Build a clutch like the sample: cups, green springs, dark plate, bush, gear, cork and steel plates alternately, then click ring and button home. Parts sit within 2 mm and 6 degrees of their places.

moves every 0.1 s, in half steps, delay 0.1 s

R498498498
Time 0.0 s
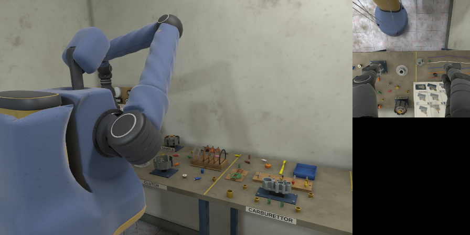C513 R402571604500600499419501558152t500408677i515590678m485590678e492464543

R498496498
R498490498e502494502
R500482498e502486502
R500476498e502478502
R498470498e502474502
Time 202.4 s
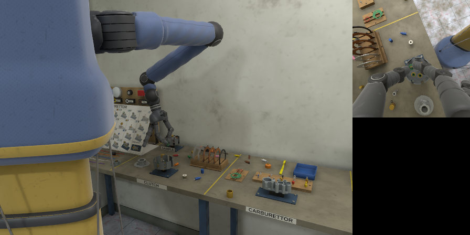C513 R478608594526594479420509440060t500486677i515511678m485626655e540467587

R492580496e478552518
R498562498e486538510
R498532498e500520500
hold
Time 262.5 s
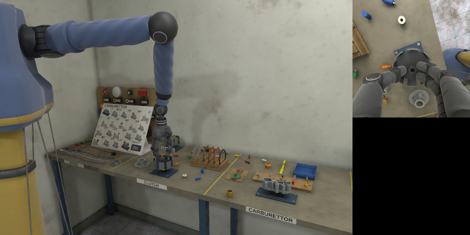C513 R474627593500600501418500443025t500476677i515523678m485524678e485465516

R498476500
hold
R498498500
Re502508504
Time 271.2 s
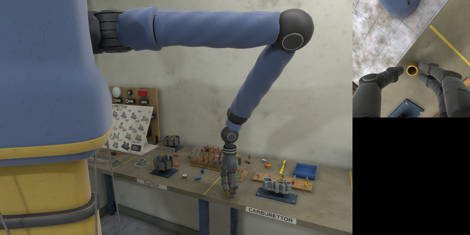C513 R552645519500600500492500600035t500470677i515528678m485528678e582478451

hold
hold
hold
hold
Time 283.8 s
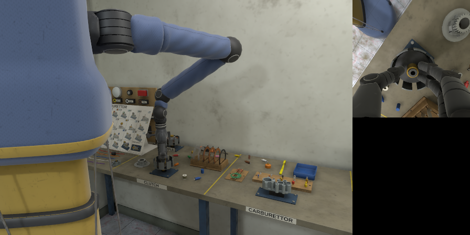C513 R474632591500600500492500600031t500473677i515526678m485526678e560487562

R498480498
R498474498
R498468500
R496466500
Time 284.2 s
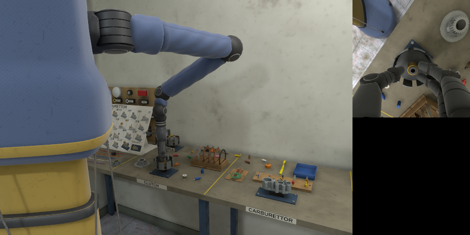C513 R474628591500600500492500600031t500473677i515526678m485526678e561486561

R498478498
hold
hold
R484498514500476500500t500498500i500502500m500502500
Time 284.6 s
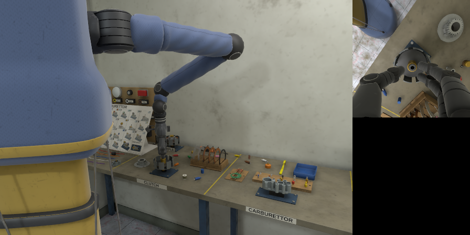C513 R474624592500600500492500600031t500473677i515526678m485526678e562484560

R470494527500450500500t500490500i500510500m500510500e473496536
R463494533500440498500t500485500i500515500m500515501e467494545
R461494535500440498500m500513500e469494543
R463492533500442500500e469496537
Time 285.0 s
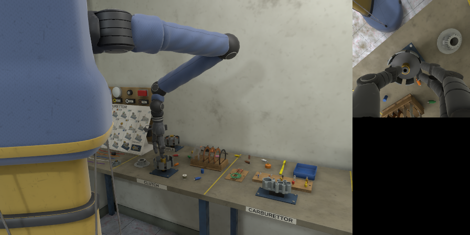C513 R469624597500600500462500593047t500464677i515534679m485534678e557483567

R463492531500442500500e471496535
R463494531500442500500m500501500e471496535
R463492533500442500500e467492537
R463492533500440500500
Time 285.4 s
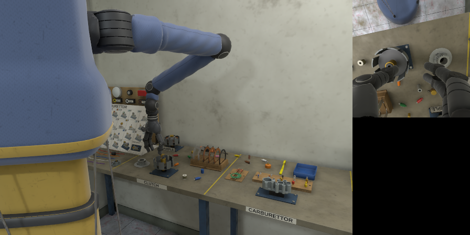C513 R461623604500600500426500567061t500457677i515541678m485541678e549482576

R461494531500442500500
R461494531500442498500
R461494531500440498500e463492537
R461494531502442500500e465486533
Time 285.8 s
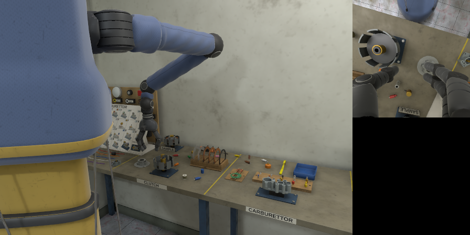C513 R454622612500600500404500528061t500457677i515541678m485541678e541480584

R461492531502442500500
R461494529500442500500
R464496527500442500500
R466498525500442500500e461492529
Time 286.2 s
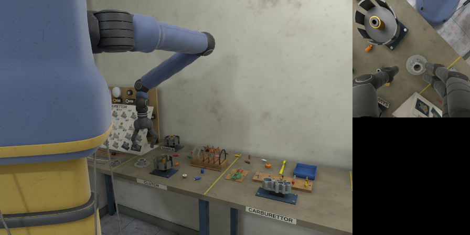C513 R445622619500600500401500484061t500457677i515541678m485541678e532478592

R470506523500444498500e463492529
R472530519500458500500e464514525
R478554514502476500500e468536519
R488560506502488500500e478540512
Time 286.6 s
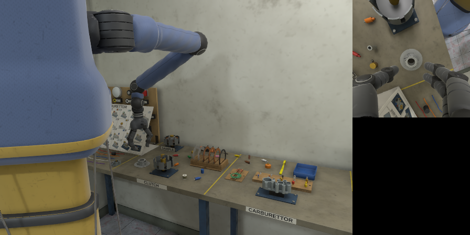C513 R439625624500600499415500447061t500457677i515541678m485541678e524477599

R496552500
R500530498
hold
hold
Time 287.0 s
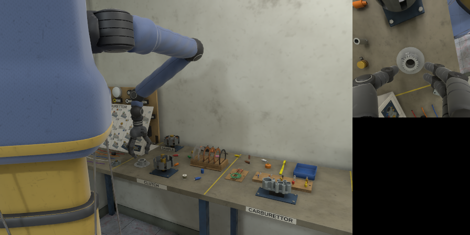C513 R437636625500600500418500443061t500457677i515541678m485541678e520484601

hold
R500514500500490500500
R502532502500480500500
R502536502500482500500
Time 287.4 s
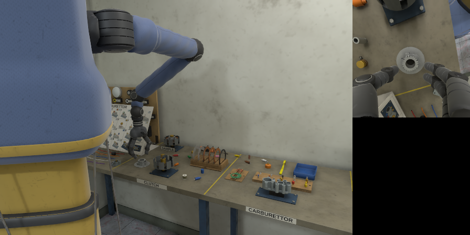C513 R438637626500600500420500440061t500457677i515541678m485541678e520485601

R502528500500488500500e500530496
R500522498e506538490
R500518498502498500500e508536488
R498518498
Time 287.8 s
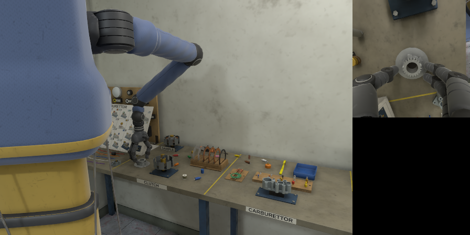C513 R438645626500600500426500433061t500457677i515541678m485541678e519491600

R498518498
R498510498
hold
Ri500501500
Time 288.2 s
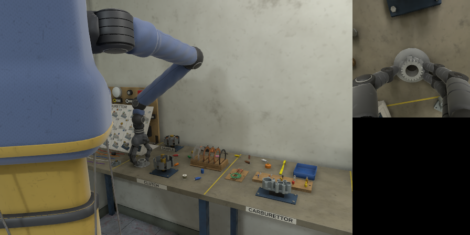C513 R438648626500600500426500432061t500457677i515541678m485541678e519494599

hold
Rt500504500i500496500m500496500
Rt500505500i500495500m500495500
Rt500505500m500495500
Rt500505500i500495500m500495500
Rt500505500i500495500m500501500
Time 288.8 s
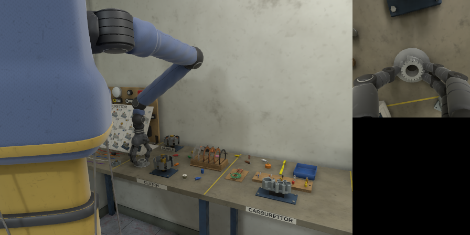C513 R438648626499600500426499432054t500461677i515539678m485538678e519495599

Rt500500499i500500501m500501500
Rt500507498i500495499m500494499
Rt500514496i500489498m500487497
Rt500520494i500484496m500483496
Rt500519495m500486497
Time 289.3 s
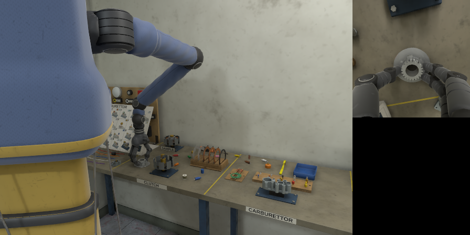C513 R438648626499600500426500432048t500465676i515537678m485534677e519495599

Rt500519495i500482496
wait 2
R498468498
R498434496
R506410492e526448490
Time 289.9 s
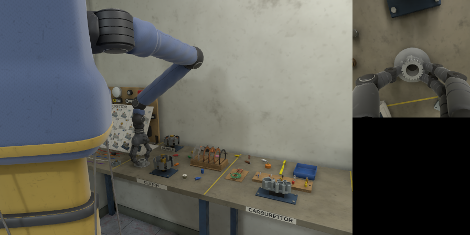C513 R438646626500600500426500432045t500467676i515537678m485531677e520493599

R518400480e538442481
R535410463e555448465
R553426449498498500500e567456451
R563438441e573462441
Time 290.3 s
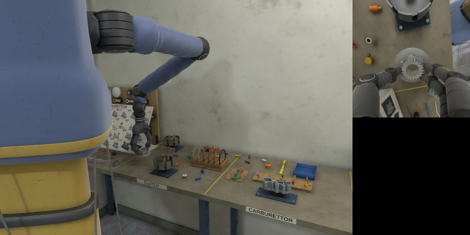C513 R443627622500600501426500432045t500467676i515537678m485531677e529482594

R565444441498498498500
R563462443500498498500
R557484447
R535514465498498498500
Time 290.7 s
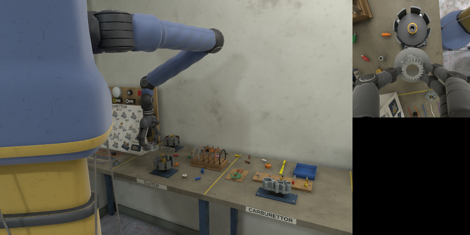C513 R457617610500600501428500431045t500467676i515537678m485531677e545475581

R510534488
R498528498
R496506500500500500500
Re504496496
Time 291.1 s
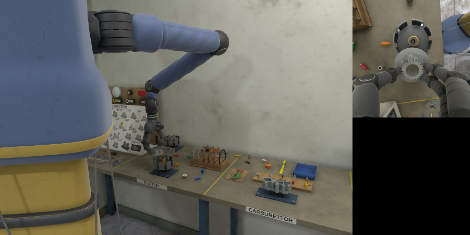C513 R462622606500600500428500430045t500467676i515537678m485531677e548478578

R500494496
hold
hold
hold
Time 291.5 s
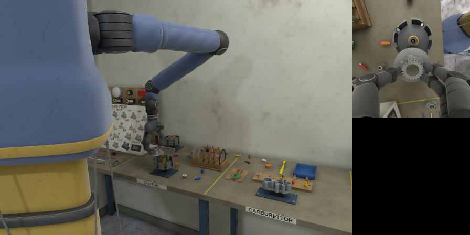C513 R462622606500600500428500430045t500467676i515537678m485531677e548478578

R510496484
R525496470
R533496463
R533496463e539510451
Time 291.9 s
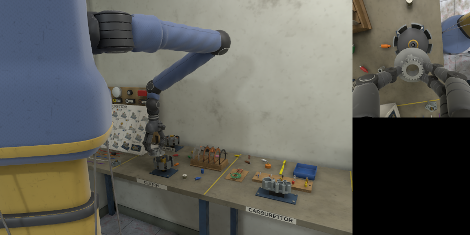C513 R465623603500600500428500430045t500467676i515537678m485531677e551478575

R531496465e539520447
R531498469e533518451
R520502476e521512466
R510504486e510504482
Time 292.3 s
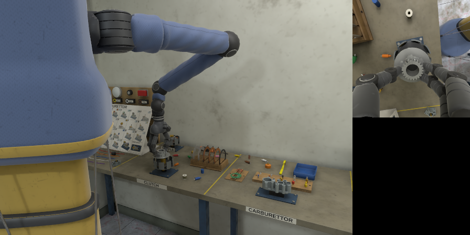C513 R472623596500600500428500430045t500467676i515537678m485531677e559481564

R502508492
R498508496
R498506498
R500504498
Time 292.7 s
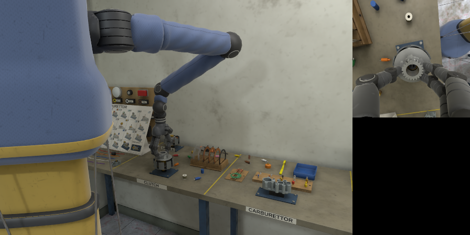C513 R474625594500600500428500430045t500467676i515537678m485531677e560482563

R500502498
R498502498
hold
Ri500481496m500492499
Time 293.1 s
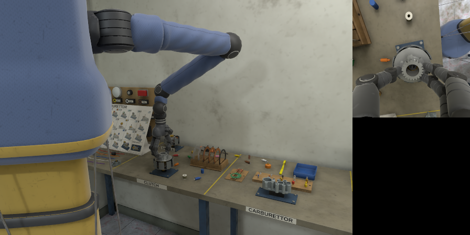C513 R474626594500600500428500430045t500467676i515537678m485531677e560482563

hold
hold
R498502496
R498510498
